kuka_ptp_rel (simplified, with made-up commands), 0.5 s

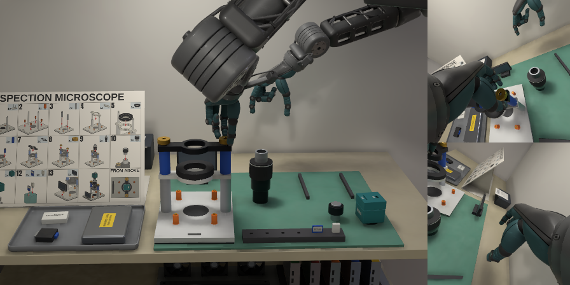R joints 30 49 -69 107 20 -46 45, 458 -149 198, 0 0 -100, 91 42 0, 54, tips 15 -1 124, 15 94 125, 6 43 74, -10 41 66. L joints 20 52 -64 119 15 -49 42, 389 131 217, 0 0 -100, -86 51 0, 40, tips 15 -19 124, 24 -74 126, 6 -74 125, -10 -41 66. Torso joints 626. Base. Camera -452 1187 701, 60 -72 -35, -77 -64 -1

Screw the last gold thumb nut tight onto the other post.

R: GRIP(54.4)
L: PTP_REL {A1 0.30, A2 0.45, A3 -0.16, A4 -0.30, A5 0.87, A6 0.97, A7 -0.96}
L: GRIP(25.9)
L: SET_thumb({thumb_x 0.3, thumb_y -7.3, thumb_z 0.1})
L: SET_index({index_x 0.0, index_y 8.5, index_z -0.6})
L: SET_middle({middle_x 0.8, middle_y 7.3, middle_z 0.0})
